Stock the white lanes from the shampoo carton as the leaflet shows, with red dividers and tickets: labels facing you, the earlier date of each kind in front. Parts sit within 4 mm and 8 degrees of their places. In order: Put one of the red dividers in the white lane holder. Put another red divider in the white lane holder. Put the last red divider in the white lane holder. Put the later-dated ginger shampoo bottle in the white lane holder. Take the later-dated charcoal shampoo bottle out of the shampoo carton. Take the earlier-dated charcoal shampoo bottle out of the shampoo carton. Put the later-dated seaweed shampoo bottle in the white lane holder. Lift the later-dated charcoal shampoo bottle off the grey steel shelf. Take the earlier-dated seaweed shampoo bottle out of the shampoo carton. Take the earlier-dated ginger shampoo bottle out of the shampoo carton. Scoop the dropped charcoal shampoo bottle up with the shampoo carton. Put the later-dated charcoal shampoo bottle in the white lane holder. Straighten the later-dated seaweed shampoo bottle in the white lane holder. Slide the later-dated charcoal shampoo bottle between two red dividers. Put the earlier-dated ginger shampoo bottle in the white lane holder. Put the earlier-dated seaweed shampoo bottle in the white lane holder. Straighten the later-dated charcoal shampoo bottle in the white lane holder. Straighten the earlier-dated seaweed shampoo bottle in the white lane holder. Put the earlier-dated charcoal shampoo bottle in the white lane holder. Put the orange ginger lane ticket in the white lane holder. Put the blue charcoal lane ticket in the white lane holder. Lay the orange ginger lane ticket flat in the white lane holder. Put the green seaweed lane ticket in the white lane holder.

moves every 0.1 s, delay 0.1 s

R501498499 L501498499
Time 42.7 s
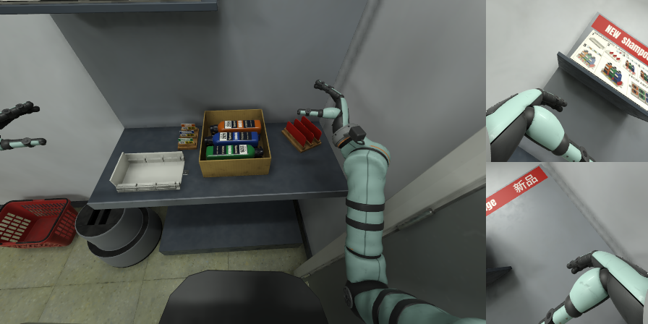C552 R541567354417495555554473579081t513490603i518589604m503590605e566622254 L395561321581502558556522420081t513510603i518411604m503411605e388605217 E501548

B503503505
B511510518
R499499500 B520520535
B528529550
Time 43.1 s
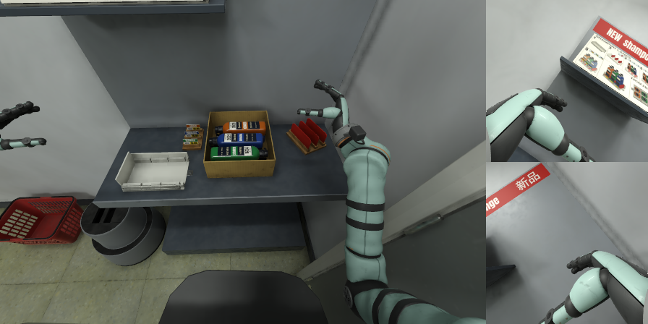C551 R541567354417495555554473579081t513490603i518589604m503590605e565622254 L395560322581502558556523421081t513510603i518411604m503411605e387605220 E501548

B533535559
B536537564
B535536562
B532532556
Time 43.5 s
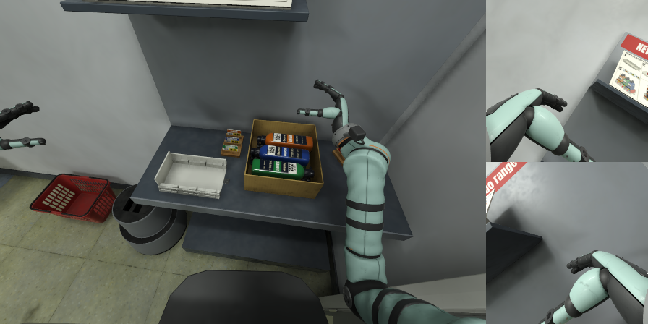C552 R541567353417496555554473580081t513490603i518589604m503590605e569622249 L395561321581502558556522420081t513510603i518411604m503411605e391605217 E501548

B525526545
B516517529
B507507512
hold
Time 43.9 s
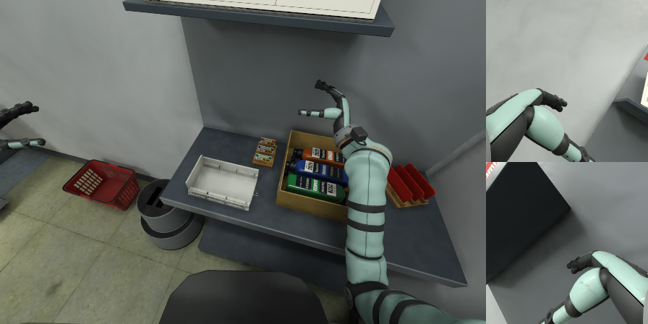C552 R542567353417496555554473579081t513490603i518589604m503590605e568622251 L396561320581502558556522420081t513510603i518411604m503411605e391605215 E501548

hold
hold
hold
hold
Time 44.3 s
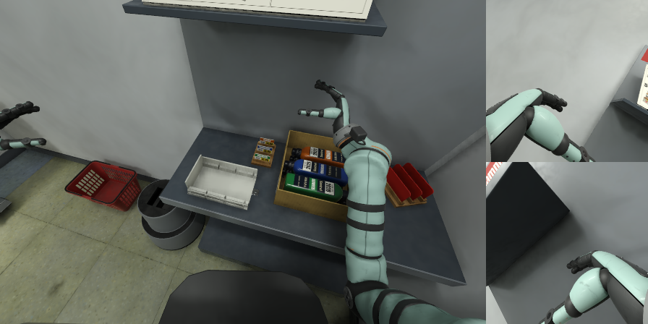C552 R541567354417495555554473579081t513490603i518589604m503590605e565622254 L395560322581502558556522420081t513510603i518411604m503411605e387605218 E501548

hold
hold
hold
hold
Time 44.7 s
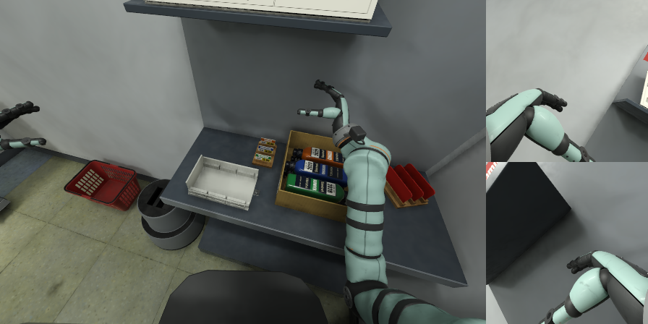C552 R541567354417496555554473579081t513490603i518589604m503590605e566622254 L395561321581502558556522420081t513510603i518411604m503411605e389605217 E501548

R502499500
R513502504498503497500
R541505510494511491500e525495504
R571504514492519487500e543490506
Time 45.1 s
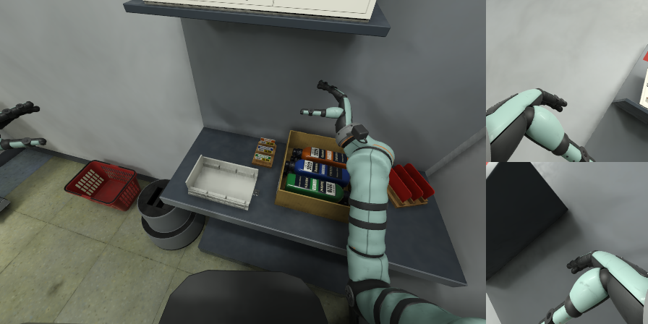C552 R546568355419500559557473578081t513490603i518589604m503590605e567622254 L395561322581502558556522420081t513510603i518411604m503411605e389605217 E501548

R581497512492521488500e544487506
R561493506495517492500e530489505
R528495501
hold
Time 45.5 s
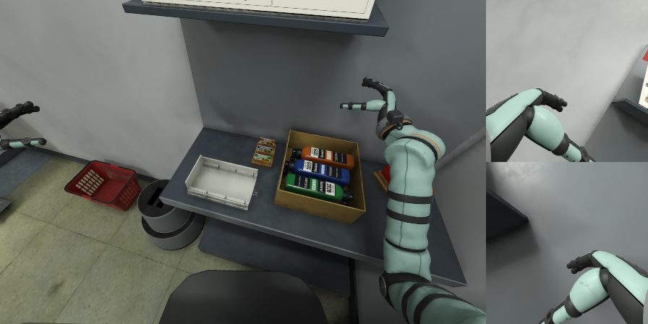C552 R574568360438517576570470564081t513490603i518589604m503590605e584617256 L395561321581502558556522420081t513510603i518411604m503411605e388605217 E501548

R499498499500501500500
hold
R502499499499501500500t500502501i500498501m500497500
R508504498496502498500t500508501i500492501m500492500
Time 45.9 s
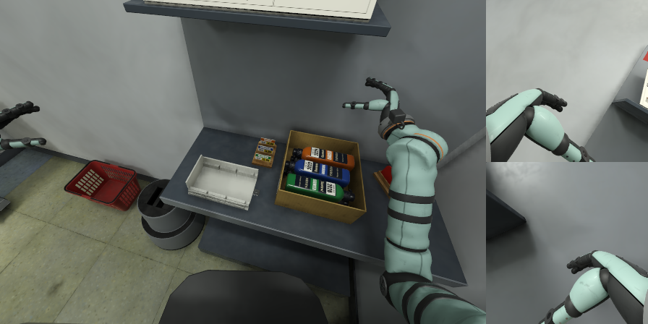C552 R575568361439518577571470563081t513490603i518589604m503590605e585617257 L395561322581502558556522420081t513510603i518411604m503411605e389605217 E501548

R515509497493505497500t500511501i500489501m500488500
R525517496488510495500t500512500i500488500m500488500
R534524496484513492500t500512500i500489500m500488500
R540529496482516490500t500512500i500489500m500488500
